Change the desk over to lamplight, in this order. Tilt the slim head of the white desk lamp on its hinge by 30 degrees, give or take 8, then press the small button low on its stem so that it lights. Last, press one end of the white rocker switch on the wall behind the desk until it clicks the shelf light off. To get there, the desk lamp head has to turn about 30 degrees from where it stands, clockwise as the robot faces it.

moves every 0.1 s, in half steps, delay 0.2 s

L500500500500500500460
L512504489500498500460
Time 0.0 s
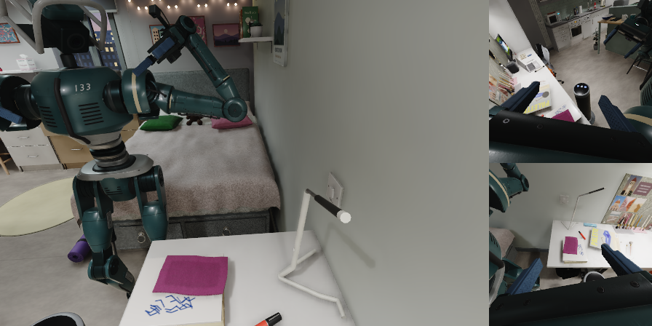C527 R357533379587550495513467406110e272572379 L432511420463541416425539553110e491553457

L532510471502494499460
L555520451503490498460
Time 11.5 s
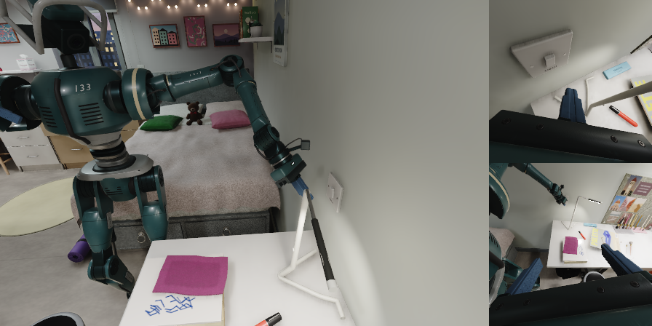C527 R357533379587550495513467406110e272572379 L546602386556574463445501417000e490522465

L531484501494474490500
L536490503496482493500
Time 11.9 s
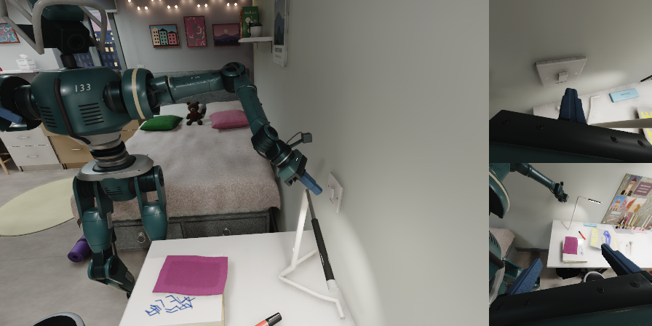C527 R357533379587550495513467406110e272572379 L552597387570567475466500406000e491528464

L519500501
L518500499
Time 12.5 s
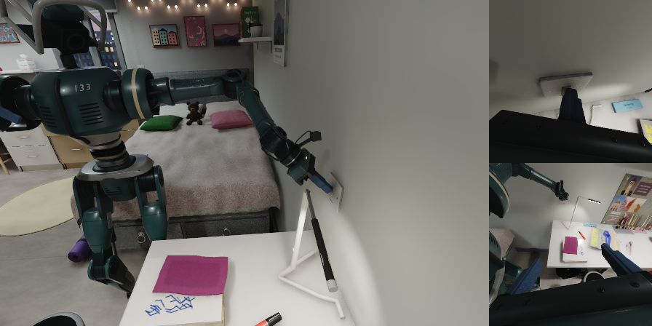C527 R357533379587549494513467406110e272572379 L559596387572566477470500405000e492533464

L482500501502500499540
L456496504500500500540
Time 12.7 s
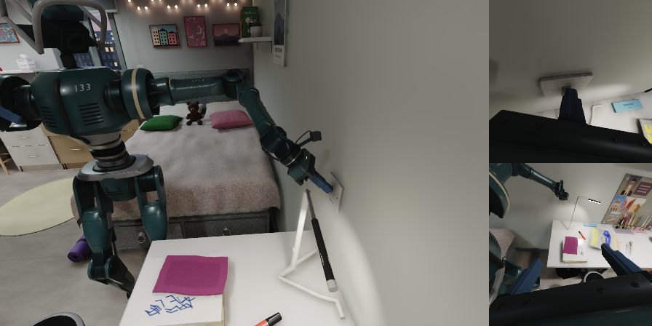C527 R357533379587549494513467406110e272572379 L559596387572566477470500405000e492532464

L424494508500500500540
L406490512499500498540
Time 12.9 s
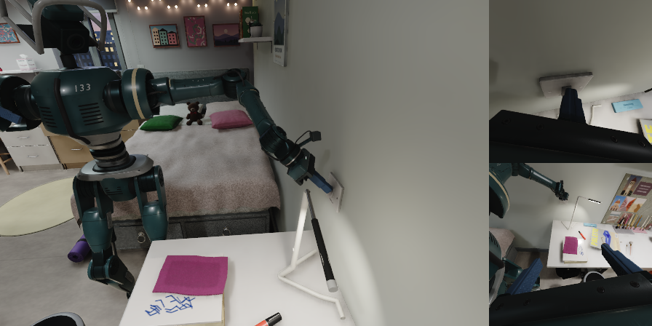C527 R357533379587550495513467406110e272572379 L558596387572566477470500405000e492532464

L403492511500500500540
L415494511500500500539
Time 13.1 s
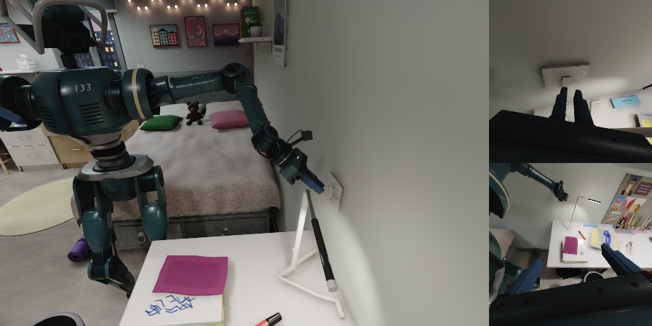C527 R358533379587550495513467406110e272572379 L550595388572566477470500405018e491526465

L433496508
L453496506
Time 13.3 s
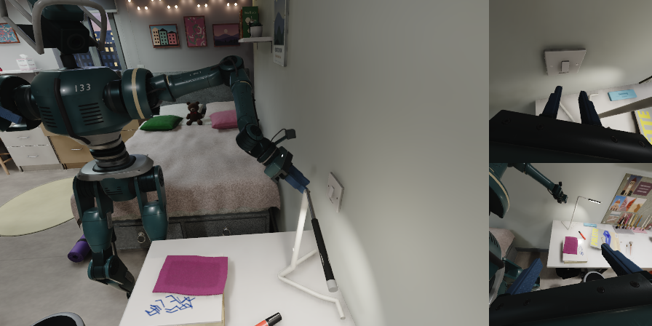C527 R357533379587550495513467406110e272572379 L540594389572565477470500405036e490521466

L476498502
hold
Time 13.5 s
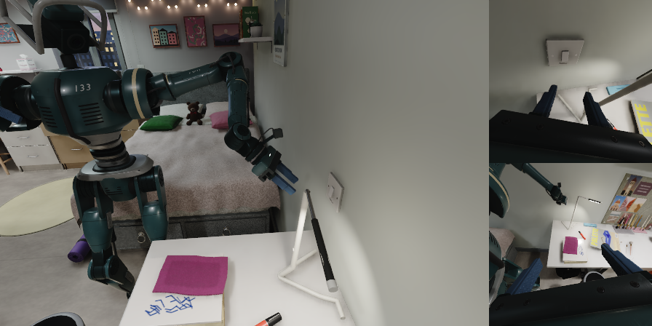C527 R357533379587550495513467406110e272572379 L534594390572565477470500405050e489519467

L500502500
hold
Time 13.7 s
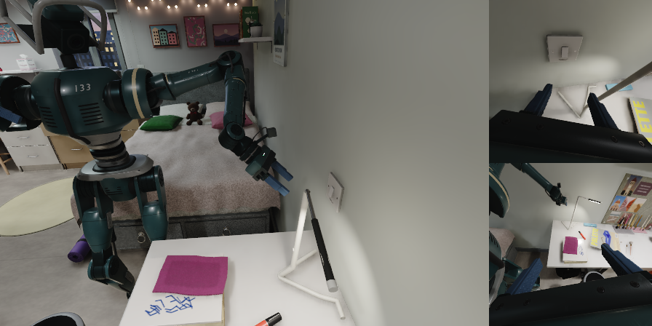C527 R357533379587550495513467406110e272572379 L530594391572565477470500405067e489518467

hold
hold
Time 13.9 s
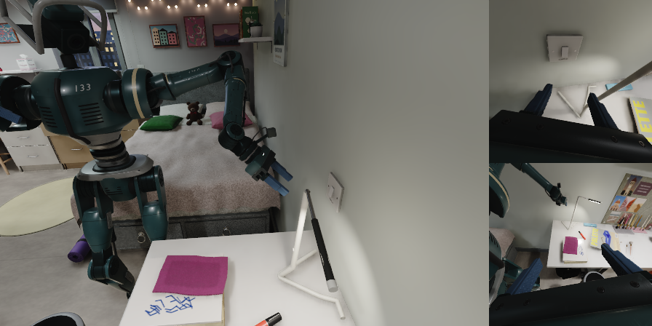C527 R357533379587550495513467406110e272572379 L530594391572565478470500405066e489518467

hold
hold
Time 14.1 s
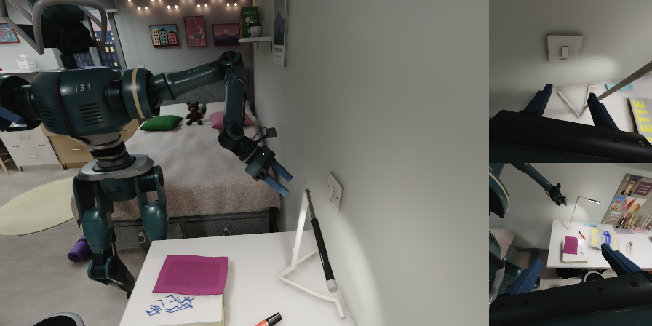C527 R357533379587550495513467406110e272572379 L530594391572565478470500405066e489518467

hold
hold
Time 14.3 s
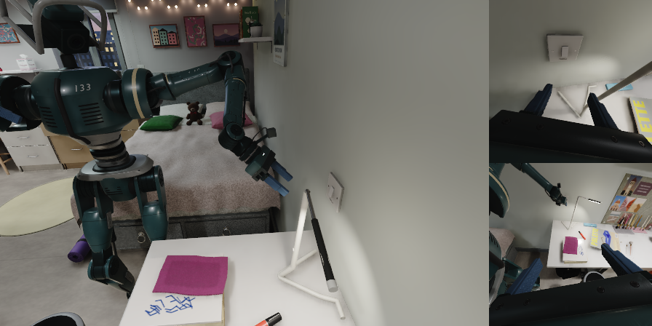C527 R357533379587550495513467406110e272572379 L530594391572565478470500405066e489518467

hold
hold
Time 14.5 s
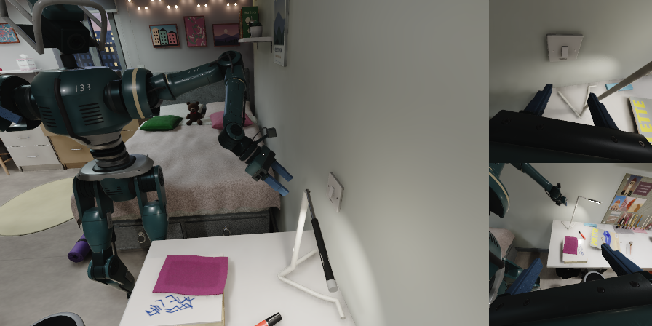C527 R357533379587550495513467406110e272572379 L530594391572565478470500405066e489518467

done
